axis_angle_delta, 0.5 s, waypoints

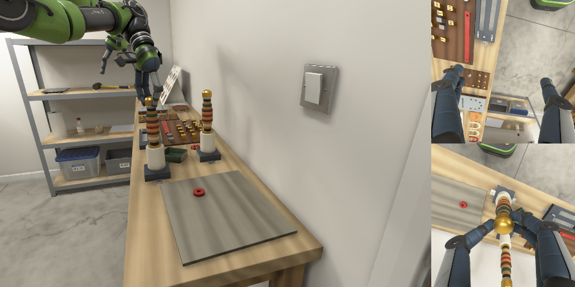R 582 198 243, 0 0 -100, -33 94 0, 22, tips 0 -20 143, 12 19 145, -12 19 146. L 535 708 297, 0 0 -100, -100 0 0, 126, tips 0 75 145, 12 -74 147, -12 -74 147. Base. Camera 475 -524 383, 37 85 -36, 92 -40 0

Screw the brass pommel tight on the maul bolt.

right position: 0.0 0.1 0.3; rotation: -0.06 -0.11 0.99 3.8; gripper: 0.8; thumb: 0.0 0.7 -0.2; index: 0.0 -0.7 -0.2; middle: 0.0 -0.7 -0.2
left position: 0.0 0.0 0.0; rotation: 0.58 -0.81 -0.06 0.1
base: 0.0 0.0 0.0
